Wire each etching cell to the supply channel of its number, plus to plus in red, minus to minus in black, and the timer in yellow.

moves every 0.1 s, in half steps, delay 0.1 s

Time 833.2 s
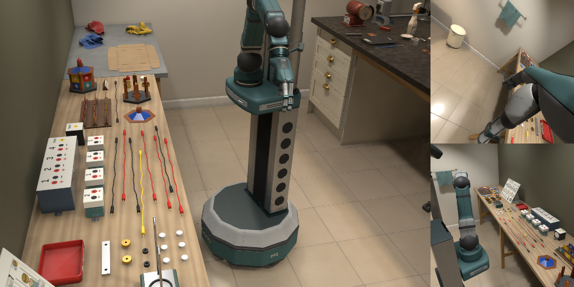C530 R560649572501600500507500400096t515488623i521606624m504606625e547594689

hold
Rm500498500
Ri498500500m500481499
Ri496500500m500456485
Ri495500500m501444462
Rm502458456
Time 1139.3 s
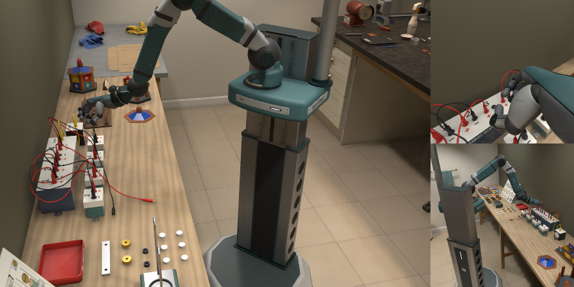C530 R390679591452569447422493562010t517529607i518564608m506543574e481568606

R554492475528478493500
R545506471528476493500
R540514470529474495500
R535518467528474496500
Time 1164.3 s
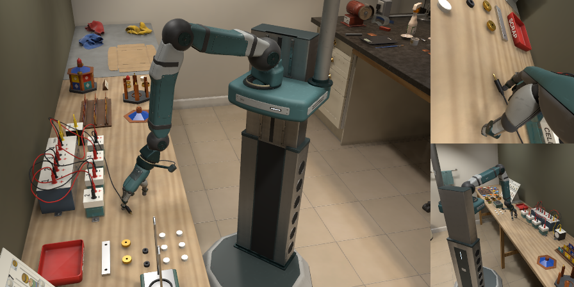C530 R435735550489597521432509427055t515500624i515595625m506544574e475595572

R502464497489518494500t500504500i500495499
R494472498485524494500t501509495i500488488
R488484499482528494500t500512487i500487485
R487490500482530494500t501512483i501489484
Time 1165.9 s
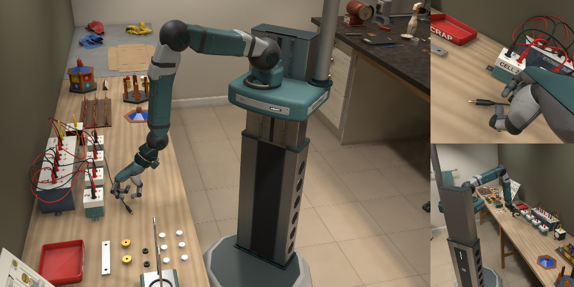C530 R428734547503596473400500491009t518530606i518563607m506543574e472598575

Ri500502501
R501502498500498500500i499504502m500500501
R504514485503494500500
R505526474504488501500
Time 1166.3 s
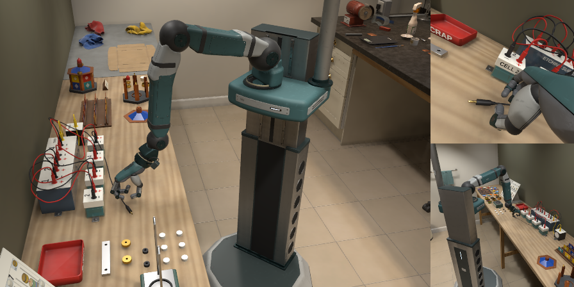C530 R428735546503596473401500489010t517529606i518564608m506543574e472599574

R505532471504488501500
R503530477503492500500
R502526487502496501500
R501520496
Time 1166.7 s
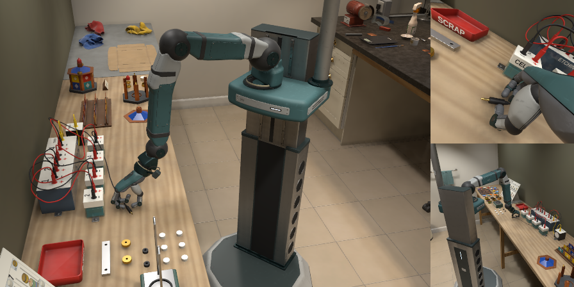C530 R429741541504597476401500483010t517529606i518564608m506543574e472605571

R501512498500500500500
R500508500t500504500i500495500
Rt500504501
hold
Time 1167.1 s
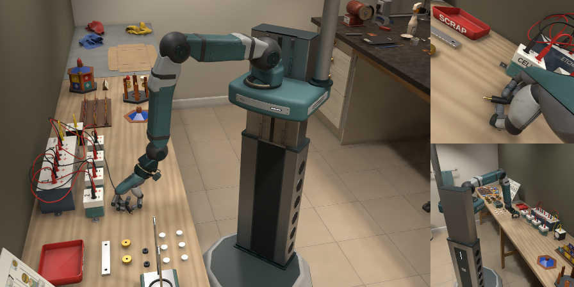C530 R429742541504597476401500483006t517531606i518561607m506543574e472606571

Rt500503501i500496501
Ri500495501
Rt500503500
Rt500502499i501496498
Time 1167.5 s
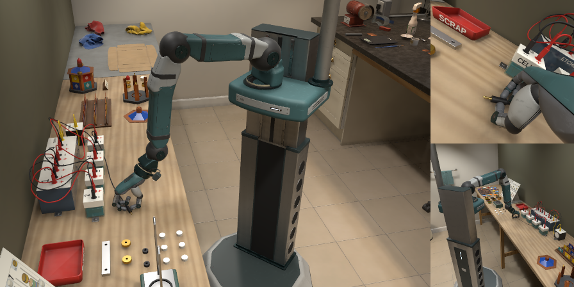C530 R429742541504597476401500483003t518533606i518558608m506543574e472606571

Rt501512494i502489493m500500497
Rt502520488i504482487
Rt502521487i504482487m500500497
Rt502522487i504481487m500500497
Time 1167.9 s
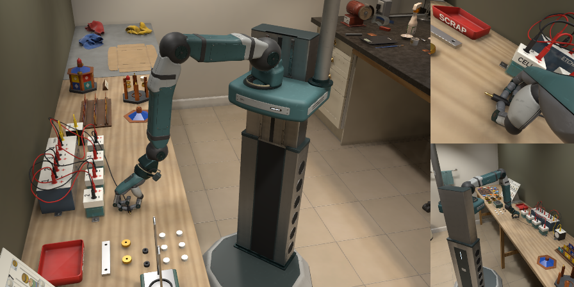C530 R429742541504597476401500483000t518536604i519556606m506543571e472606571

Rm500500497
Rm500500497
Ri504480487m500500497
hold
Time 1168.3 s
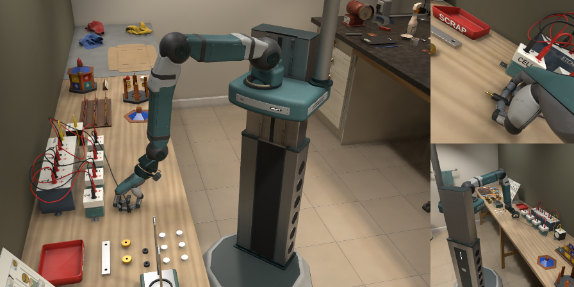C530 R429742541504597476401500483000t518536605i519556606m506543567e472606571

R500504500m500500497
R500492500
R499476502
R492450514503498502500t503520487i504481487m500501498
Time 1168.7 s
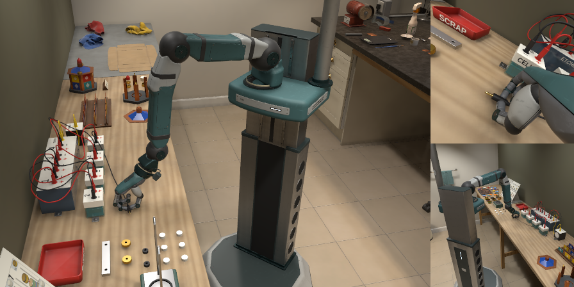C530 R429740541504597476401500483000t518536605i519556607m506543565e472604571

R487430530505496506500t502516490i503484490m500501498
R481418545508496509500t501512493i502488493m500501497
R476412555510496510500t501510495i502490495m500501498
R475410559512494511500t501513493i502488493
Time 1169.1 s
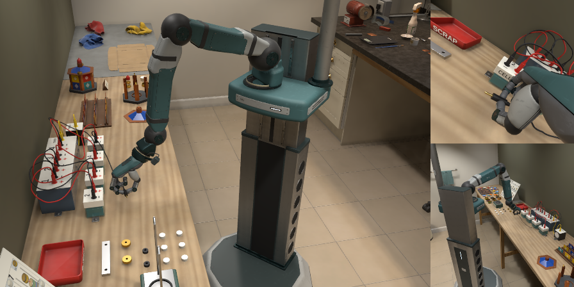C530 R425724550499598482402495480000t518536605i521556607m506545562e474589578

R474410561514494511500t502515491i501485491m500501500
R474412561513496510500t502518489i502483489m500500501
R474412561513496510500t502520487i504482487
R472410559514496511500t502517490i503485490
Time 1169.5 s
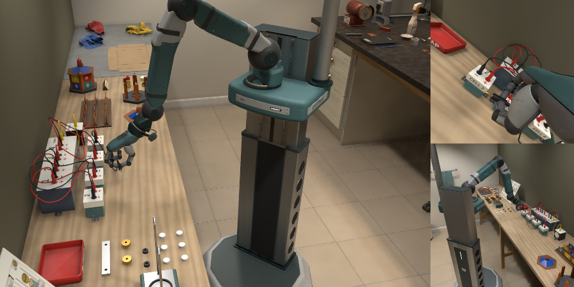C530 R419705563491599491403489476000t518536605i519556607m506545562e480573588

R471412561516496509500t501513493i502488493
R467416563516496509500t501509495i502491495m500500499
R462422567516496509500
R454432573518498509500m501500500
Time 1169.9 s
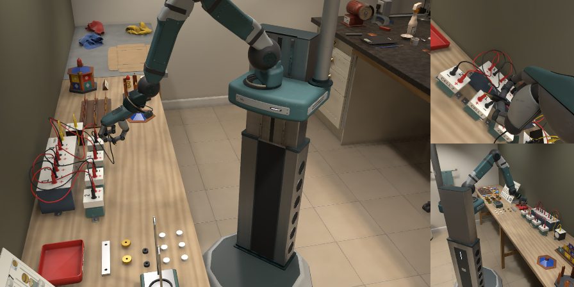C530 R412687576484599501405485472000t518535606i521556608m506545562e488562596

R446440577518498509500m500500501
R438454578518498509500t502511494i500490493
R432464579518500509500t502513493i500488492
R428476581517500508500t503516491i499486490
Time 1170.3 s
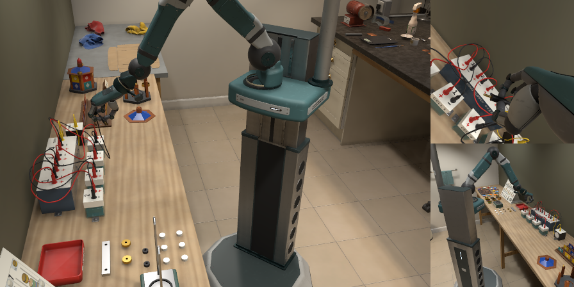C530 R399676592478597514407483468000t518535606i525555607m506545563e490559604

R426484582517500508500t503518489i497485489
R424490580518498506500t503520488i502482488
R422492579518498506500t503522486i504481486
R422490579520498507500
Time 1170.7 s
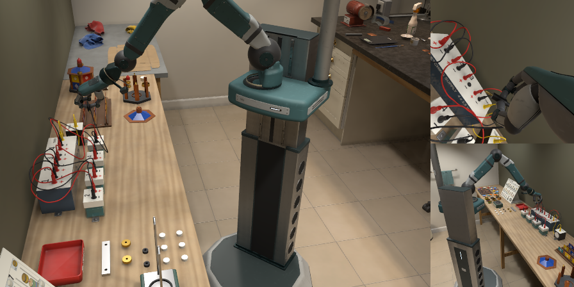C530 R383673609473593525408483465000t519536605i519556607m506545563e484565609

R422492576520496507500t503521486
R420500552522490507500
R417512520522484507500
R433526469520480507500
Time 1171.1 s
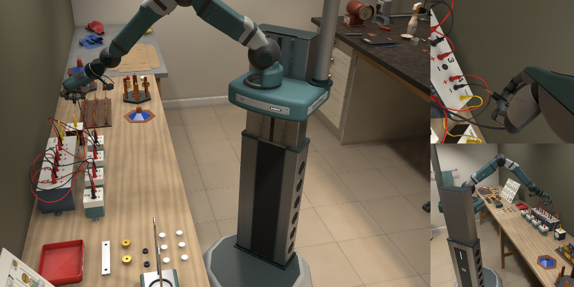C530 R365673620467587537411485457000t519536605i519556607m506545563e476575613

R454536425518476506500
R473542404515472506500
R480544407517474508500
R486548426521474509500t502519488i505481487
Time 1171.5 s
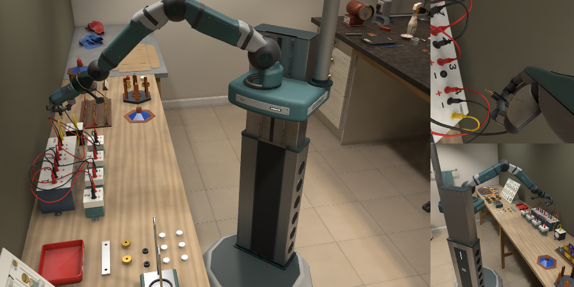C530 R357681604457580541421488440000t520537605i519556607m506545563e470585606

R489550449526474509500t501517490i504483489
R494550465527476511500t501515491i503485490
R498548476529476512500t500511494i502488493m500501499
R497548480529478512500t500508496i502491495
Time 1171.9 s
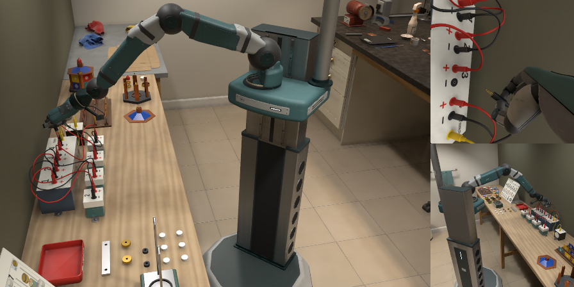C530 R355691596443568546434496425000t519536605i520556607m506545562e466594602

R496548482530478513500
R495548484530478513500t501509495m500499500
R496546485529480512500
R498530489520488507500
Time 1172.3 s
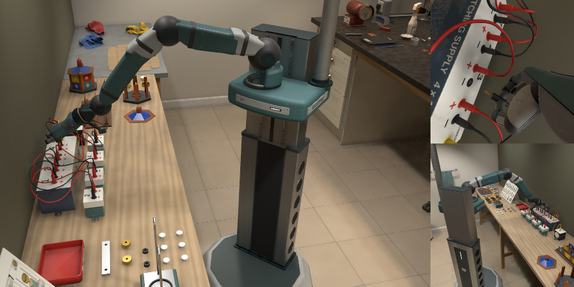C530 R354701593430552550446509416000t519535606i520556608m506545562e464603600

hold
Rt500511495i501489494
hold
R500500497500500500500
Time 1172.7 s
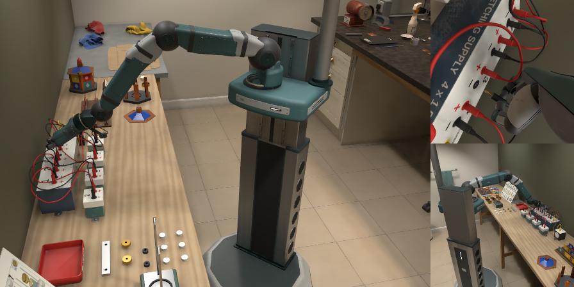C530 R354702592429549550448511415000t518535606i520556608m506545562e463605599

hold
R500500500
hold
R502506501499500502500
R503520500495502504500
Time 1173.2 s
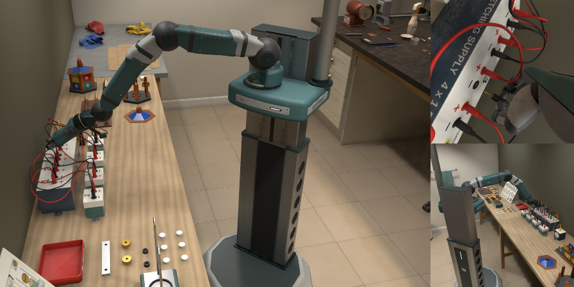C530 R354702592428549550448510415000t518535606i519556608m506545562e463605599

R502528497494502505500
R498524499495502504500
R494516498
R491510498499500502500
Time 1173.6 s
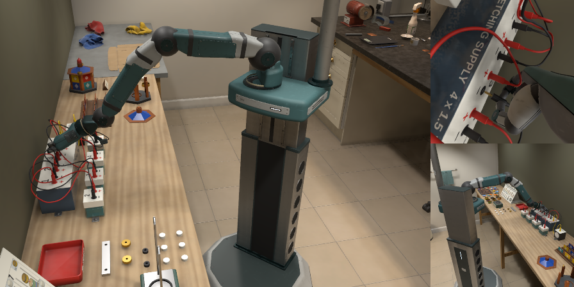C530 R353707592428549549447506416000t518535606i519556608m506545562e462610599

R491508498
R490506500
R492506501
R494508501
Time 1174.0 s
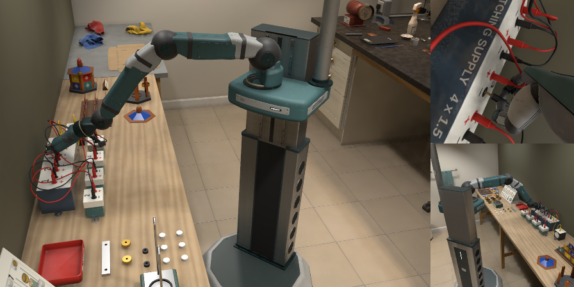C530 R351709592428549549447506416000t518535606i519556608m506545562e462613599

R498506499498500499500
R504502498494502498500t502513493i502487492m500500501
R510498500492504497500t502516492i502485490
R514496501491504496500t503518490i503483488
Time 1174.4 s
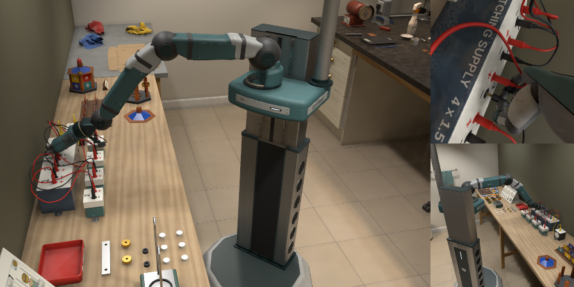C530 R352709591429552548445504416000t517536606i519556608m506545563e462612599

R517498500490506493500t503520488i504481487
R518500499489506492500t504522486i504479485
R517500500490506493500t504523484i505478484
R513502500
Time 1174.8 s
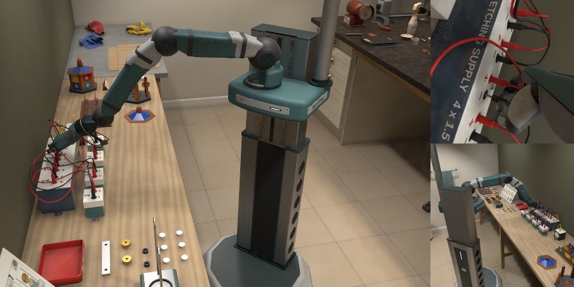C530 R355708592434558547442500419000t517536606i519556608m506545563e463608599

Rt504523484
hold
Ri506477482
hold
hold
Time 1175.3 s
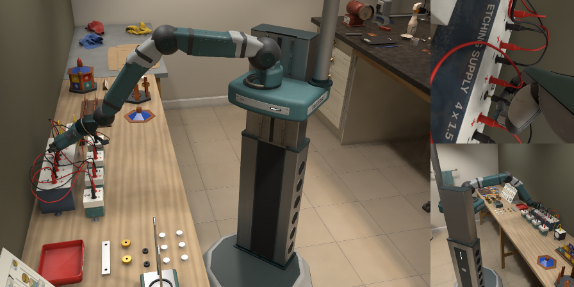C530 R356709592434559547442500419000t517537606i518556609m506545563e463608599

R505502496
Rt504524483i506476482
R505502496
hold
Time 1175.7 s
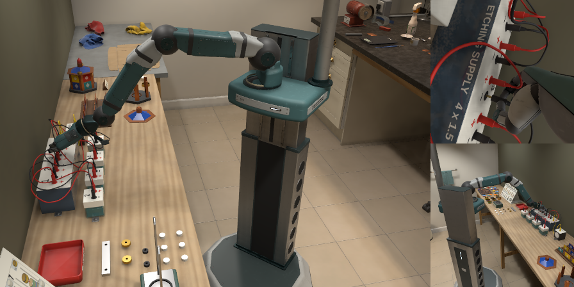C530 R356709591434559547442500419000t517537606i518556609m506545563e463608599

R505506496
R504510498
R504512498
R506514499
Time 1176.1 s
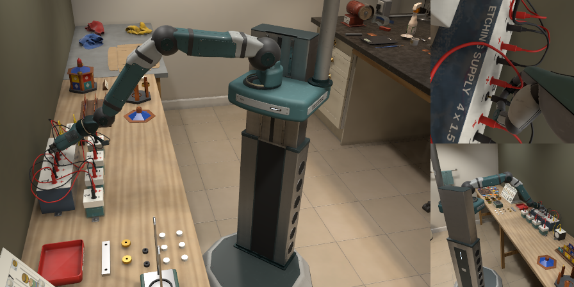C530 R356710591434559547442500419000t517537607i518556609m506545563e463609599

R506516499
R507520500
R507528500
R509532502
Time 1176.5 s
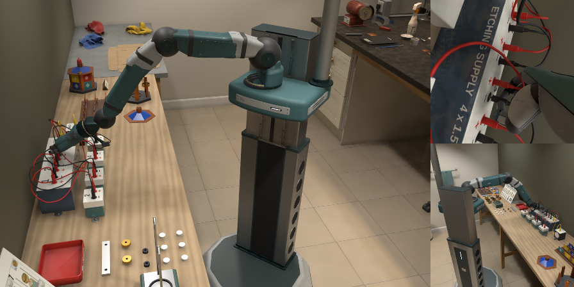C530 R356711591434559547442499419000t516537606i518557609m506545563e462610599

R504528501
R506524499
R507526500
R510528500
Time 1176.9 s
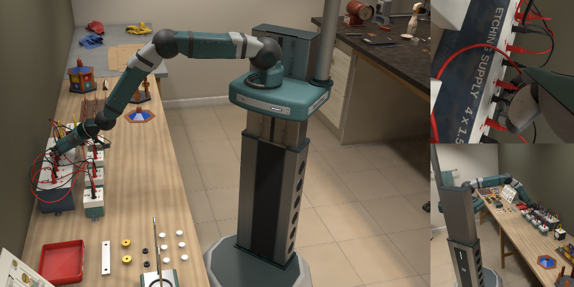C530 R357712591434558547442499419000t516537606i518557609m506545563e462611599

R509530504
R508532506
R505532506i506475480
R502530504i506475481
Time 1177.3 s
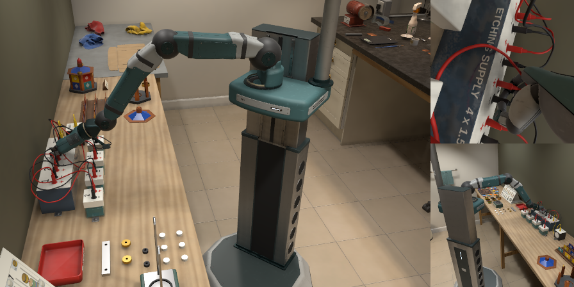C530 R357712591434558547441498419000t515537606i518557609m506545563e462612599

R502518501t505517489i505482486m500500502
R500506497502498497500t503504498i501496495m500497505
R500500497t502494500i499506498m500499509
R501494498t502492501i499509499m500499508
